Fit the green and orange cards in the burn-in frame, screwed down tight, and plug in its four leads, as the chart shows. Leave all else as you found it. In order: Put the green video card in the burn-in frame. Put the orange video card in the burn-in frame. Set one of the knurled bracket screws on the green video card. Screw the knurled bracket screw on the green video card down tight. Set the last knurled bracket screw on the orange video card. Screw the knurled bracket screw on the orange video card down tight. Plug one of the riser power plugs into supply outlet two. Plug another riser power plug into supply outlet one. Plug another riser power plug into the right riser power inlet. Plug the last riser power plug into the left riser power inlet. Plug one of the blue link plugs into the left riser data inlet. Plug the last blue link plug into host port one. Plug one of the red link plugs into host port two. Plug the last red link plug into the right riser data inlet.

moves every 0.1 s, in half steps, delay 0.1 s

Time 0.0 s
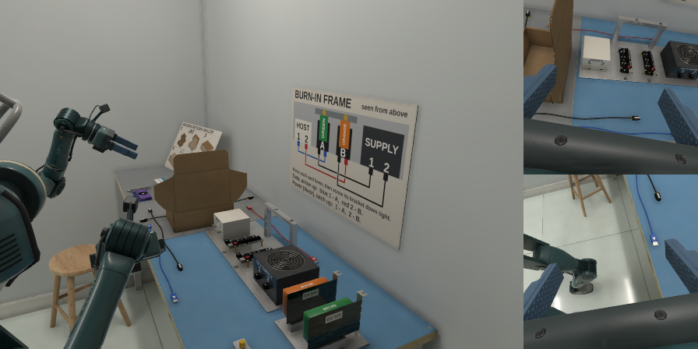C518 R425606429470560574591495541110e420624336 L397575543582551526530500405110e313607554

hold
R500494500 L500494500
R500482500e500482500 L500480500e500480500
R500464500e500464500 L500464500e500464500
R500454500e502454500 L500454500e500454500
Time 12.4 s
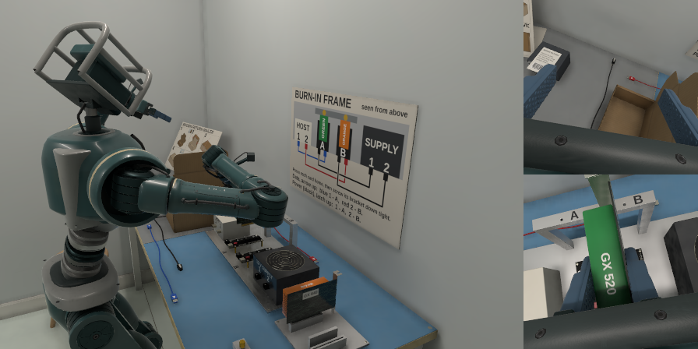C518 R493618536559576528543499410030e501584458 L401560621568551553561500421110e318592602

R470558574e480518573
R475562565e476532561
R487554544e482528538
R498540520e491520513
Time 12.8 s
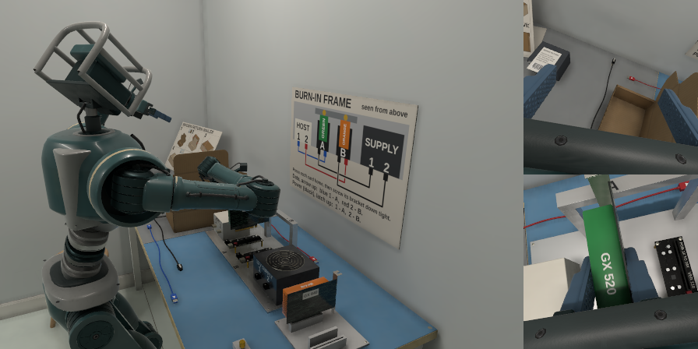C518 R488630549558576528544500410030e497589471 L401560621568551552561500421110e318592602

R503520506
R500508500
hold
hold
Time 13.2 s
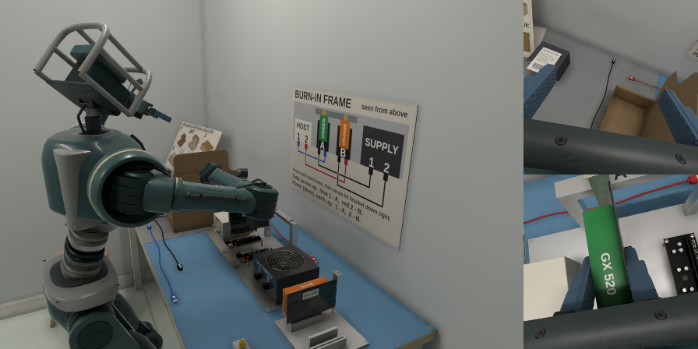C518 R489633550558577529544500410030e497590471 L401560621568551552561500421110e318592602

R506508503500500502500
R511516507500500504500
R509518505
R506514503
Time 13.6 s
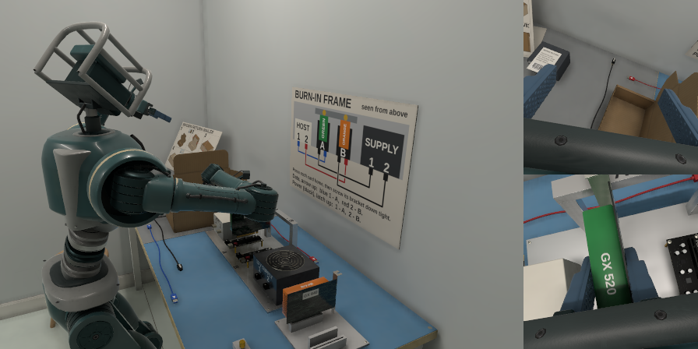C518 R490636551556578529544501410030e497591470 L401560621568551552561500421110e318592602

R502510502
R500506500
R498506500
R500508500
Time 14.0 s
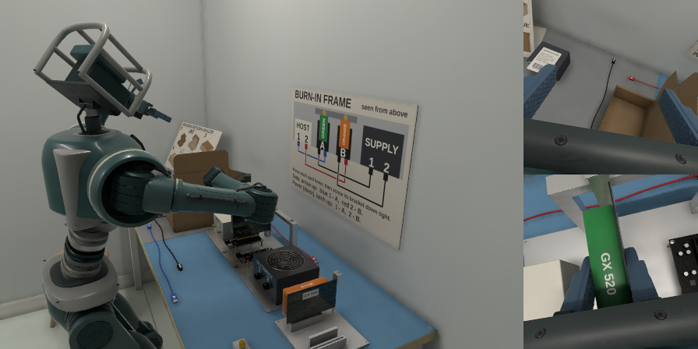C518 R491638551556578529544501410030e496593470 L401560621568551552561500421110e318592602

R500508500
R500506500
R500506500
R498504500
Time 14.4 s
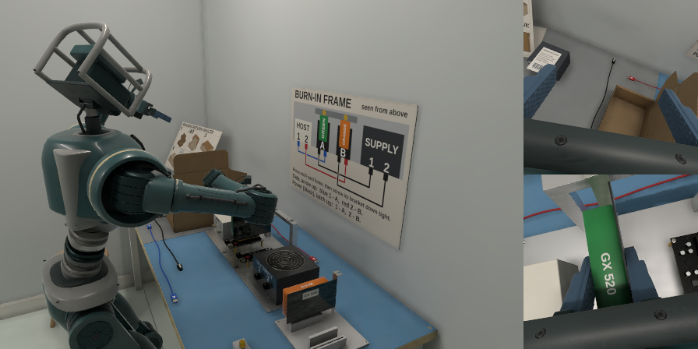C518 R491640551556578529544501410030e496593470 L401560621568551552561500421110e318592602

R498502498
hold
hold
R500506500
R500512500
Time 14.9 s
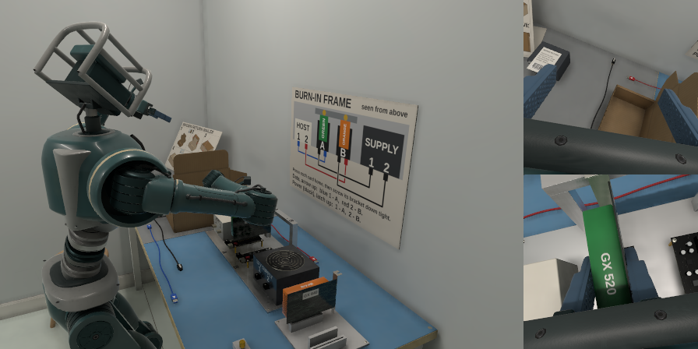C518 R491640551557577529544501410030e496594470 L401560621568551552561500421110e318592602

R500516500
R500520498
R500520498
hold
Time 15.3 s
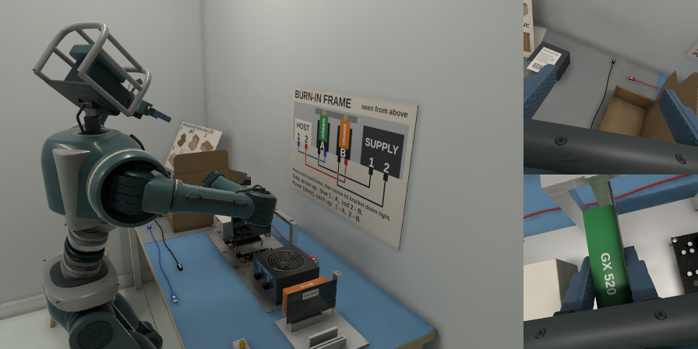C518 R491641551557577529544501410030e496594470 L400560620568551553561500421110e318592602

R500512498
R500504498
R500498498
R500494498
R500492498
hold
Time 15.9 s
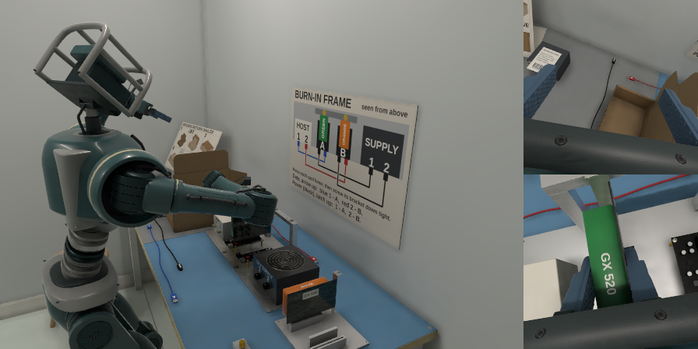C518 R491641551557577529544501410030e496594470 L401560621568551552561500421110e318592602

hold
R500494500498500502515
hold
R498496498
hold
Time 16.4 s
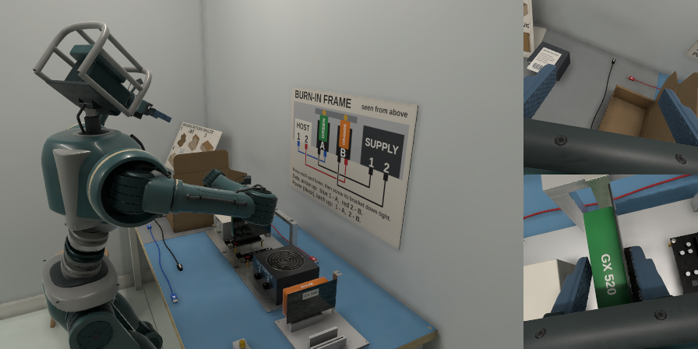C518 R491640551556578529544501410045e496593470 L401560621568551552561500421110e318592602

R496494498
R489484495
R481466492
R471442491e503468512
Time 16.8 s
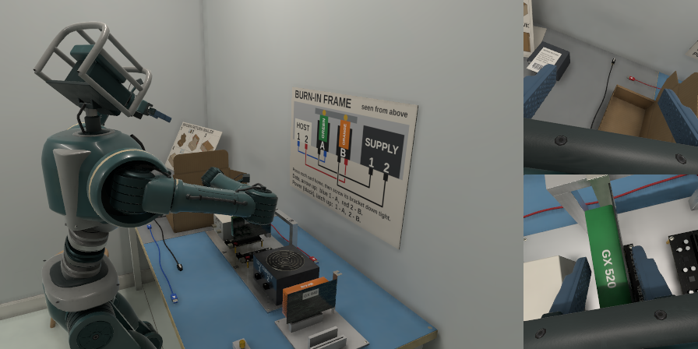C518 R488636550556578529544501410045e497592470 L401560621568551552561500421110e318592602

R480432482e511440505
R508440463e518442476
R541462447500500500514
R566482439500500500500
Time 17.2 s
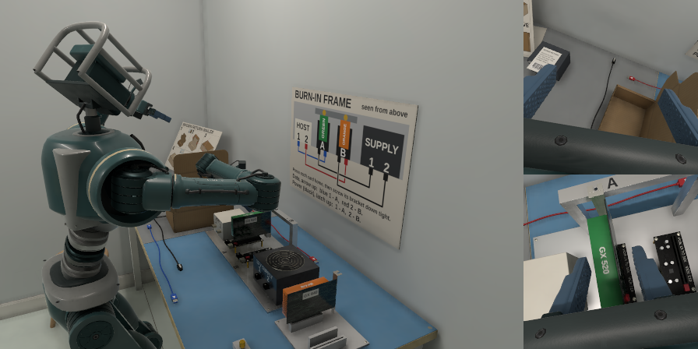C518 R489624543556578529544501410048e500582464 L400560621568551552561500421110e318592602

R577494433
R577498431
R571500428
R566500420e496486392
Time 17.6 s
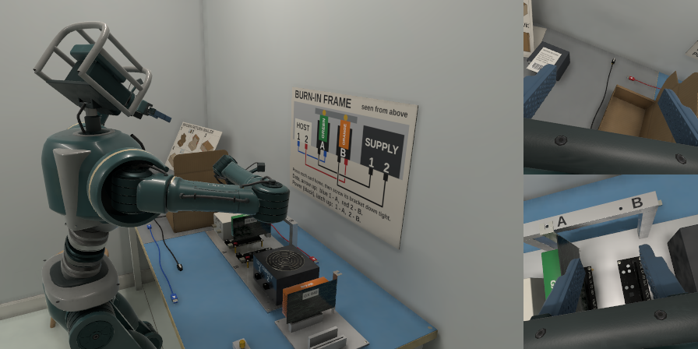C518 R506623528556577529544501410059e503581442 L401560621568551552561500421110e318592602

R559500415
R551500412
R546500408
R544500407
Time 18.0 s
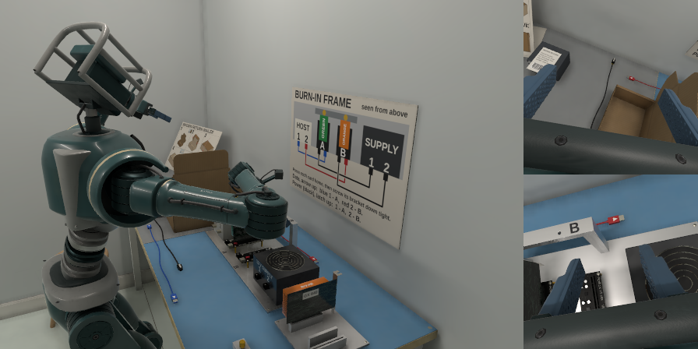C518 R517623509556577529544501410059e498578418 L401560621568551552561500421110e318592602

R542500405500500498500
R540500405
R534504404
R524508403
